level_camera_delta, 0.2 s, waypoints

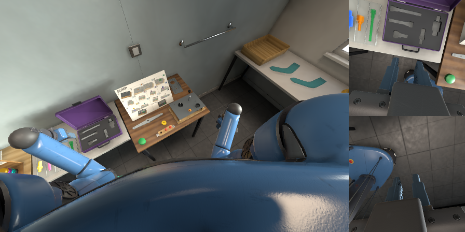R 321 775 327, 0 100 0, 87 0 49, 22. L -569 619 193, -18 94 29, 85 0 52, 31. Base. Camera 952, 0 89 47, 100 0 0

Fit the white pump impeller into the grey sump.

R499500500500500500500 L499501500500500500500 B492535455
